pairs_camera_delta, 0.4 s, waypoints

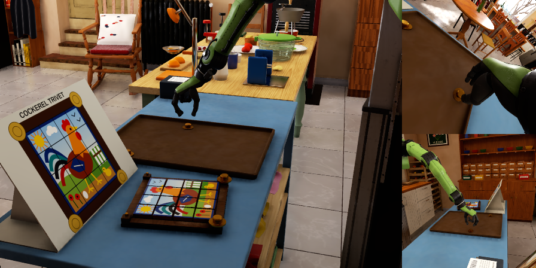R -50 -77 1652, 4 92 38, -96 -7 27, 33, tips 15 23 124, 24 71 125, 7 71 125, -10 40 66. Base. Camera 605, 1 -93 -37

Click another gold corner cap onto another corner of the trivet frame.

position x=+2 y=+40 z=+16 rotation rx=-0.8 ry=-1.0 rz=+2.4 grip=-1 thumb thumb_x=+0 thumb_y=+0 thumb_z=+0 index index_x=+0 index_y=+0 index_z=+0 middle middle_x=+0 middle_y=-1 middle_z=+0 ring ring_x=+0 ring_y=+0 ring_z=-1
